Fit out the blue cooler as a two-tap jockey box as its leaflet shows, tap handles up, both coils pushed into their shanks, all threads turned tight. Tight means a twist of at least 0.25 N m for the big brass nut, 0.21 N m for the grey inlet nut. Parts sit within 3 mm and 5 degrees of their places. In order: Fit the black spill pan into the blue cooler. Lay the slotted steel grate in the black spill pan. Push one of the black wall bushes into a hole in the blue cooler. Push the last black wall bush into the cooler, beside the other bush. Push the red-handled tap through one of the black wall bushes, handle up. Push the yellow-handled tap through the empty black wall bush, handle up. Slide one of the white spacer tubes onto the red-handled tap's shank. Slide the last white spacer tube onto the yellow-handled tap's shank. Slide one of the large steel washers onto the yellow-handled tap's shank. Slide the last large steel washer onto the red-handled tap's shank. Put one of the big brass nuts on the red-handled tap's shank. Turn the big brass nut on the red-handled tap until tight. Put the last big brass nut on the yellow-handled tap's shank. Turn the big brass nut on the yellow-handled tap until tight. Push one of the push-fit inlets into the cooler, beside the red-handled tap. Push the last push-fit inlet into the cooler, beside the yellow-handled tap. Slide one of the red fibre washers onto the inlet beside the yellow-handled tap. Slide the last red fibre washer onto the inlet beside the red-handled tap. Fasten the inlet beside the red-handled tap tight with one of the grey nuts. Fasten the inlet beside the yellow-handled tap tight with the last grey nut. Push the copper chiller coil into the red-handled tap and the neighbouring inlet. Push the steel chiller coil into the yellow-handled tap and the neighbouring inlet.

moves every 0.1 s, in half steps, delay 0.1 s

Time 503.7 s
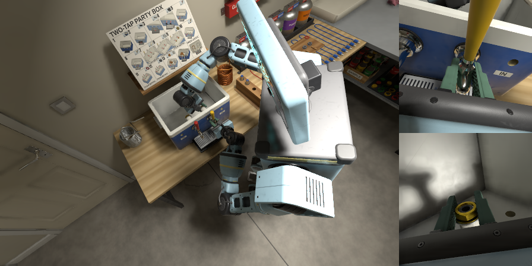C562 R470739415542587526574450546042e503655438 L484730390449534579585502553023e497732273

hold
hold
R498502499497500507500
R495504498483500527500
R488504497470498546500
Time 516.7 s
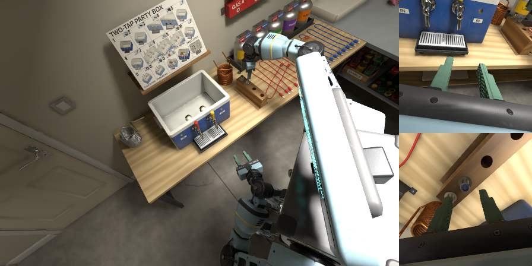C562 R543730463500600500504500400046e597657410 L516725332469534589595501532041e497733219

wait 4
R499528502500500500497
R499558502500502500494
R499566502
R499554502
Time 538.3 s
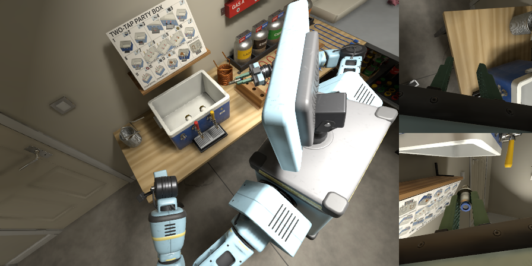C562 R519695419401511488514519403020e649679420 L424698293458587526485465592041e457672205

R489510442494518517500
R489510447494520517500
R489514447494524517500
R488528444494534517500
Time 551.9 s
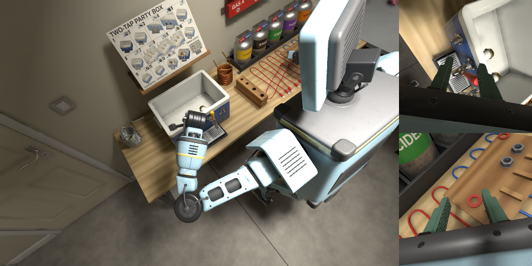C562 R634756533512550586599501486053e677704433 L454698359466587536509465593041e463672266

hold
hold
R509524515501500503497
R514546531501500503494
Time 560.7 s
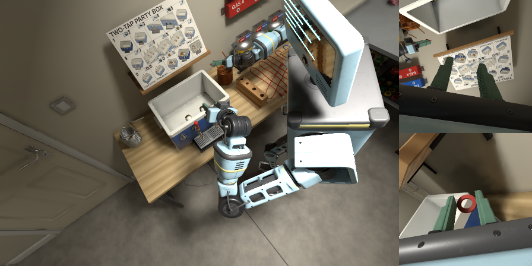C562 R486705471401506509510554584033e609685498 L489662374457540581413459474041e498697280

R481476401492454514500 L542560601527492493500
R482484391493452492500 L540574586527492493500
R486490406493462481500 L530574560522494495500
R491498432496474476500 L519568535518496495500
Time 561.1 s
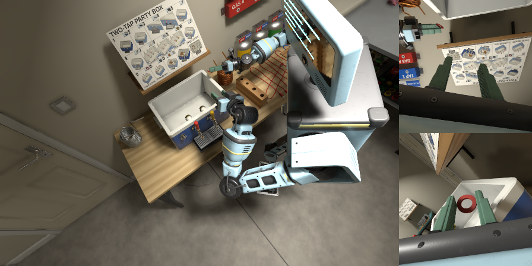C562 R483702452402503479485558580033e604688497 L498673391455528585412469463044e507715293

R495504447499480473500e464458512 L515566525515496496500
R497506453499482473500e465462508 L513566519515496496500
R498508457499486473500e464462508 L512566512512496497500
R497506459500488471500e463464505 L511564505511496496500
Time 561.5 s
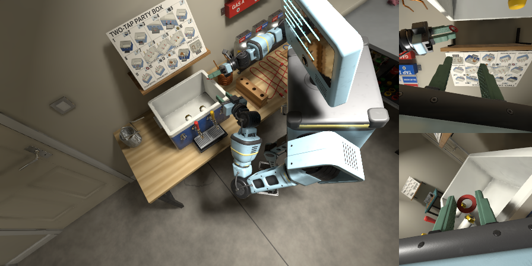C562 R482703441408521466486563576033e596680499 L501687396453520586413477457044e520728290

R499508458500486471500 L510568502511496494500
R499508458499488469500 L508570502513496495500
R498516457498490462500 L509584500515496496500
R497516453498490455500 L512596499518496495500
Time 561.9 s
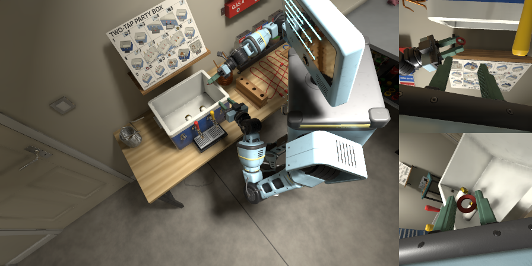C562 R481705431420543457496566575033e587673499 L503704397450512586413485452044e536737283

R500518452500494447500 L515608496520496494500
R501520454502498442500 L515614496520494494500
R502524461504504438500 L515604496518494495500
R502524468504508438500 L512578497513496495500
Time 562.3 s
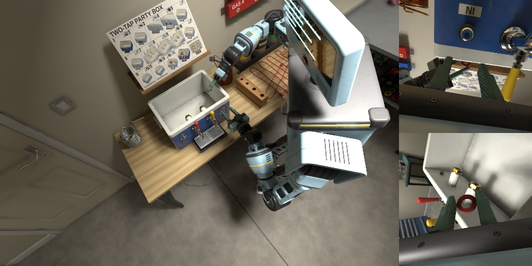C562 R481710422445571457521562575033e570669495 L505726396447502585415497447044e561744279

R502524477506512439500 L507544499508498497500
R501524483508516440500 L502516501
R501524487510520439500
R502524490512520440500 L498500499
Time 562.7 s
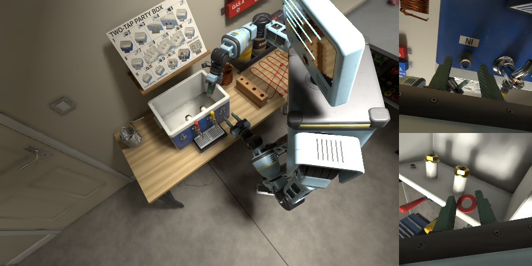C562 R482714418474589464550545574033e553666486 L506732396446500584416500446044e568744280

R504522491513520442500
R506520492513522442500e432488438
R506520492514522440500e434492432
R503518493513522442500e437504427
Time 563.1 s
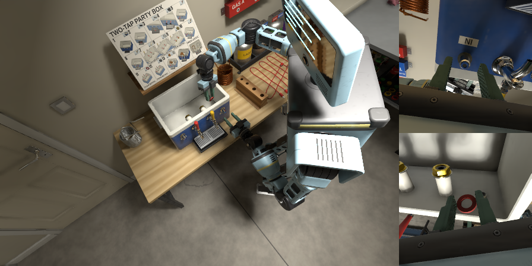C562 R483720416516595474576505565033e538664472 L506732396446500584416500446044e567745280

R502516490511522441500e442512421
R502516490511520441500
R502514490511518452500
R502510495510514465500
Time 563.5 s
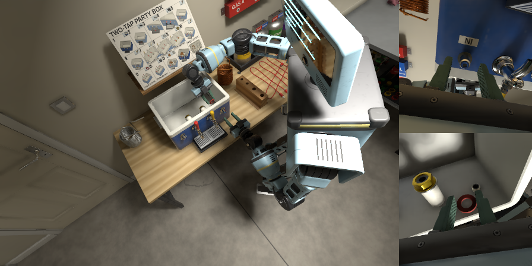C562 R483723414550583477579467552033e526668455 L506732396446500584416500446044e567745280

R501504498505508480500
R500502500502502492500
hold
hold
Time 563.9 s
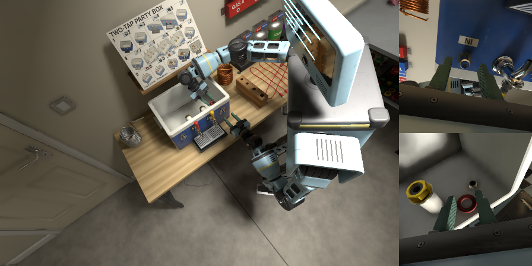C562 R483723413557579477577459549033e524669450 L506732396446500584416500446044e567745280

L483490523501502498493
L469480543503504497488
L468484545
L478496534
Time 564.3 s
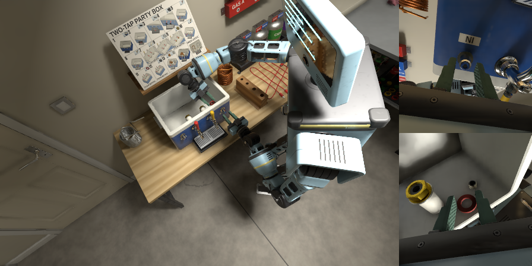C562 R483723413557579477577459549033e524669450 L502729402448499585415501448032e560745286

L490498517
hold
hold
L500500500500500500468
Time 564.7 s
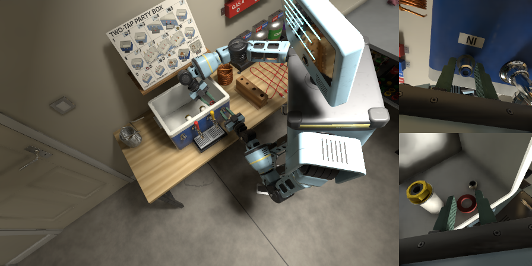C562 R483723413557579477577459549033e524669450 L500729405448499585415501448032e558745288

hold
hold
hold
hold
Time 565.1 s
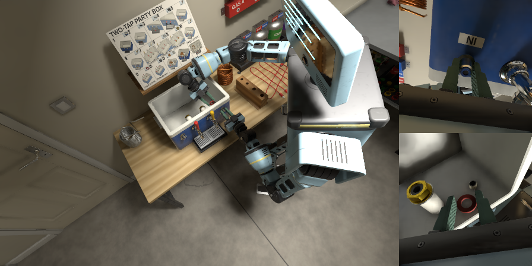C562 R483723413557579477577459549033e524669450 L500729405448500585415501448020e558745288

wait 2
L497502503497500501500
L496502505
L494502508
L493502510
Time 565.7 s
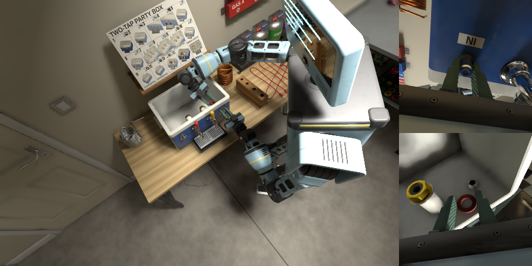C562 R483723413557579477577459549033e524669450 L499729406448500586414500448020e558745289

L493502510
L500502500
hold
hold
